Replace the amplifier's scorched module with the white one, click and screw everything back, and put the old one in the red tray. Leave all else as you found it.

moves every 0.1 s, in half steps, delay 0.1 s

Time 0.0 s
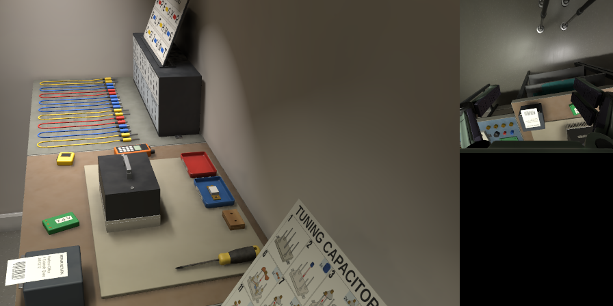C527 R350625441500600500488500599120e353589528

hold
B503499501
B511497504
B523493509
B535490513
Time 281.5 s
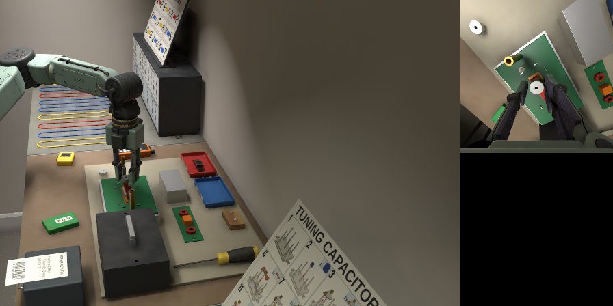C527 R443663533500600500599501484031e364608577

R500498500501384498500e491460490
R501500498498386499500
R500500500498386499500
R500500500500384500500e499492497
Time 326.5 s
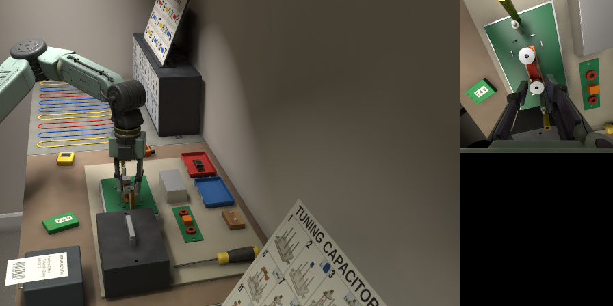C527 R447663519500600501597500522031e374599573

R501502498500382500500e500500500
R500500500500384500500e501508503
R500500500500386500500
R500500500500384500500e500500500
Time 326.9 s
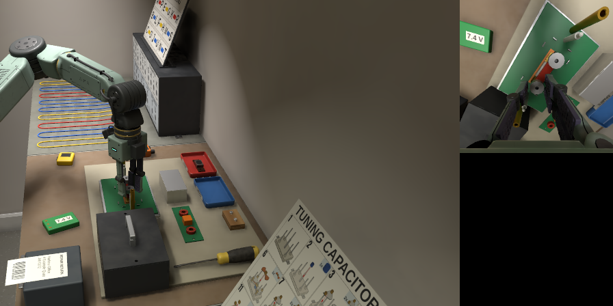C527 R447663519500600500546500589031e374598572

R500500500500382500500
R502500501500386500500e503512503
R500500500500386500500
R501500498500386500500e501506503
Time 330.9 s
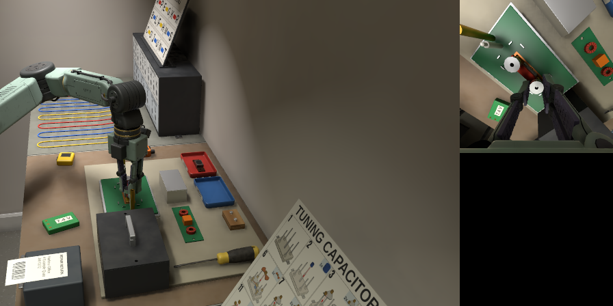C527 R447663519500600500577500436023e377616576

R500498500500614500500e504510500
R500498500500616500500e501492498
R500498500500614500500e497494501
R500498500500608500500
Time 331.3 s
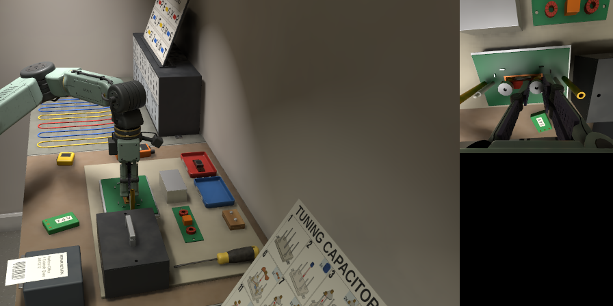C527 R447663519500600500501500400023e377616576

R500498500500568500500
hold
R500498500500504500500
hold
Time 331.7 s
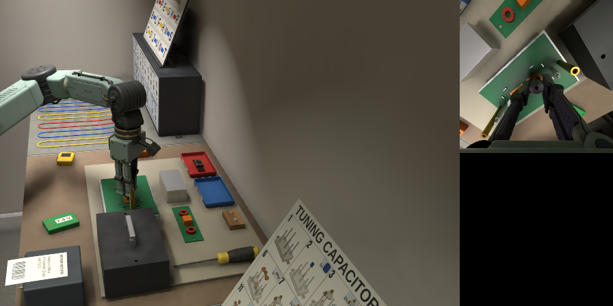C527 R447664519500600500462500408022e378619576

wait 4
R500496500
hold
hold
R500496500500500500510
R500496500500500500508
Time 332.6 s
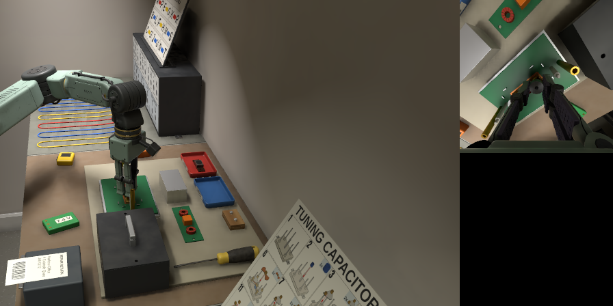C527 R447664519500600500461500408023e378619576

hold
hold
hold
hold
R500502500500474500500e499486497
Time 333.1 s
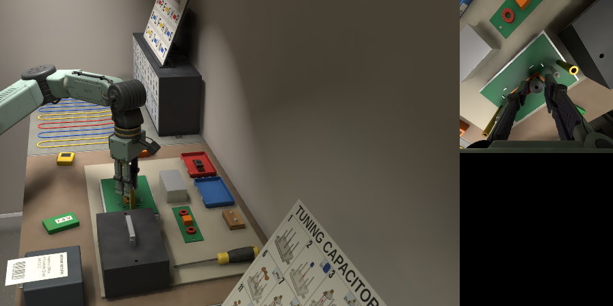C527 R447663519500600500461500408031e378619576

R500500500500428500500
R500500500500396500500e490466498
R497500501500384500500
R497500501500382500500e492464494
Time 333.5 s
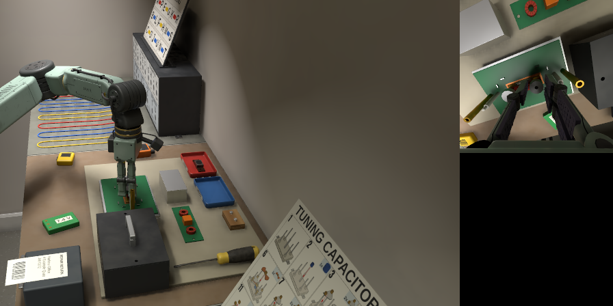C527 R447663519500600500505500400031e377614576

R500500500500384500500
R500500500500384500500e492464494
R500500500500384500500
R500498500500386500500e493462491
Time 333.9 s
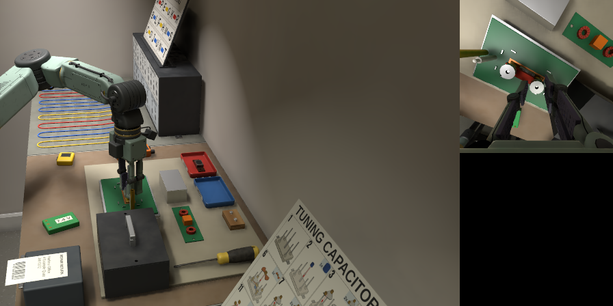C527 R447663519500600500581500441031e375607575

R501500498500384500500e491458490
R500500500500386500500
R498500499500386500500e498496499
R500500500500386500500
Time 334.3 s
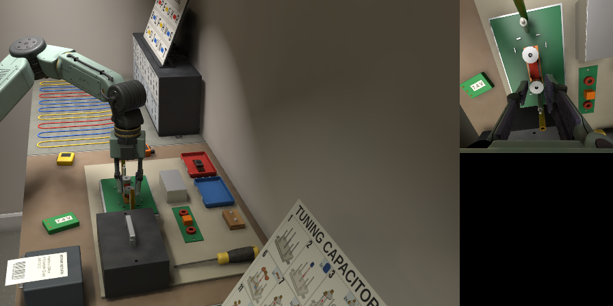C527 R447663519500600500594500534031e374599573

R501500498500386500500e501508503
R500500500500384500500
R500500500500384500500e501506503
R500498500500384500500
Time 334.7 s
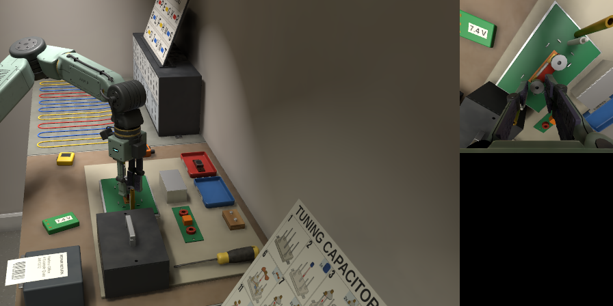C527 R447663519500600500535500594031e374599573

R501500498500384500500e502504501
R500500500500386500500e500502500
R502500501500386500500e500498500
R502500501500384500500e499502502
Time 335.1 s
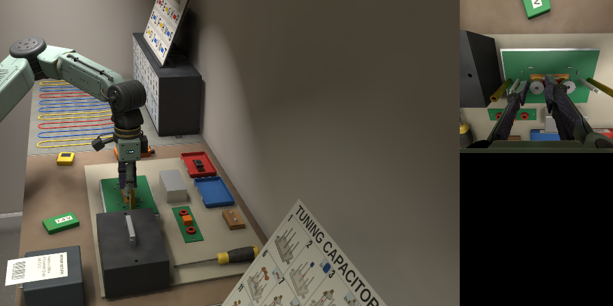C527 R447663519500600500451500587031e374599573

R500500500500386500500
R500500500500386500500e500502500
R500500500500382500500
R500500500500386500500
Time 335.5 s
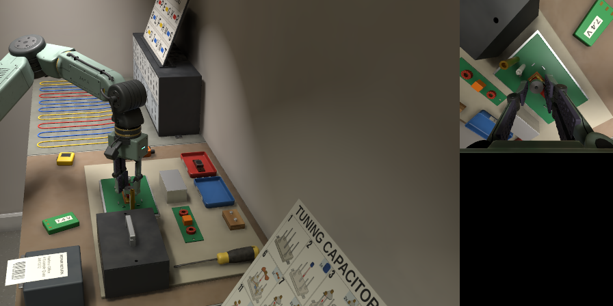C527 R447663519500600500402500518031e374599572

R499500502502386501500e497476492
R500500500500412500485e499504502
R500500500500456500500
hold
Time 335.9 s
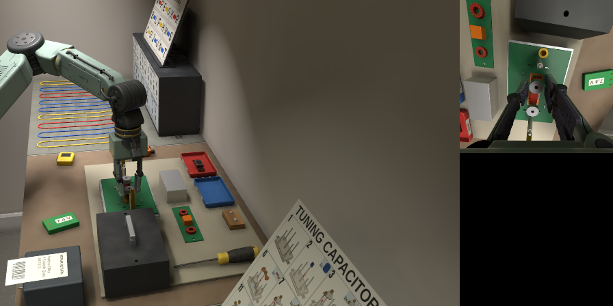C527 R447663519500600500414500449028e374597572

hold
hold
hold
hold
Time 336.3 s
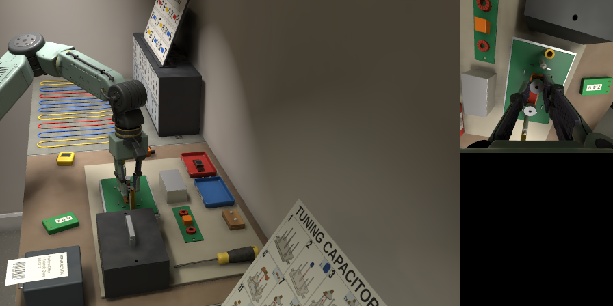C527 R447663520500600500415500448023e374597572

R498500499500500500490
R498500499500526500500
R498500499500572500500
R498500499500604500500
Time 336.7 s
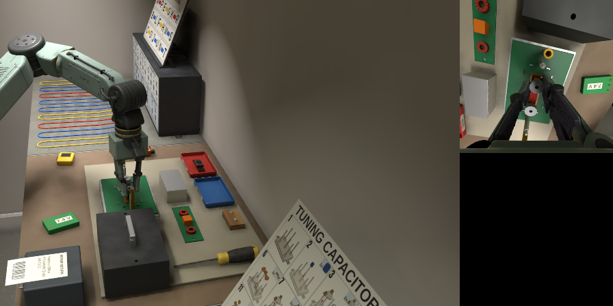C527 R447663519500600500408500461023e374600573

R498500499500616500500e509542510
R498500499500618500500
R498500499499618502500e507540509
R498500499499618502500
